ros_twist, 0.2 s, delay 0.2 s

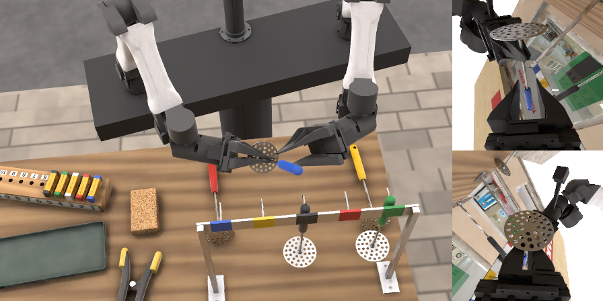R 481 -63 202, 49 87 -1, -71 41 58, 4. L 513 -40 240, 36 -91 18, 72 15 -68, 32. Camera 1116 -247 1228, -55 8 -83, 26 96 -8

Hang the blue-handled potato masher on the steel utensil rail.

right_twist: {linear: {x: 0.000, y: 0.000, z: 0.000}, angular: {x: 0.00, y: 0.00, z: 0.00}}
right_gripper: {position: 0.000}
left_twist: {linear: {x: 0.001, y: -0.048, z: 0.006}, angular: {x: -0.02, y: -0.02, z: -0.03}}
left_gripper: {position: 0.031}
